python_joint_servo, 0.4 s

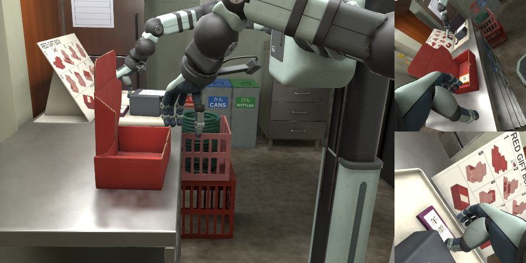R joints 95 52 71 82 48 21 -66, 605 -358 921, -1 -17 -98, 100 -2 -1, 49, tips 12 9 104, 18 71 105, 4 72 105, -11 71 102. L joints 139 94 58 122 71 -22 -112, 367 327 1021, 1 0 -100, -53 85 0, 62, tips 13 -2 104, 18 -76 105, 3 -77 105, -10 -77 102. Torso joints 772. Base. Camera 375 1040 1244, -4 -95 -31, -100 3 2
right.servo_j([1.660, 0.914, 1.240, 1.438, 0.830, 0.369, -1.151])
right.gripper.move(0.049)
right.move_thumb(0.012, 0.009, 0.104)
right.move_index(0.018, 0.071, 0.105)
right.move_middle(0.004, 0.072, 0.105)
right.move_ring(-0.011, 0.071, 0.102)
left.servo_j([2.418, 1.643, 1.004, 2.126, 1.232, -0.386, -1.948])
left.gripper.move(0.062)
left.move_thumb(0.013, -0.002, 0.104)
left.move_index(0.018, -0.076, 0.105)
left.move_middle(0.003, -0.077, 0.105)
left.move_ring(-0.010, -0.077, 0.102)
torso.move(0.772)
base.move(0.000, 0.000, 0.000)

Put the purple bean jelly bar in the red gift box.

right.servo_j([1.635, 0.941, 1.209, 1.397, 0.752, 0.340, -1.214])
right.gripper.move(0.048)
right.move_thumb(0.014, 0.009, 0.104)
right.move_index(0.018, 0.069, 0.105)
right.move_middle(0.004, 0.070, 0.105)
right.move_ring(-0.011, 0.070, 0.102)
left.servo_j([2.418, 1.643, 1.004, 2.125, 1.233, -0.387, -1.950])
left.move_thumb(0.012, -0.002, 0.104)
left.move_ring(-0.010, -0.076, 0.102)
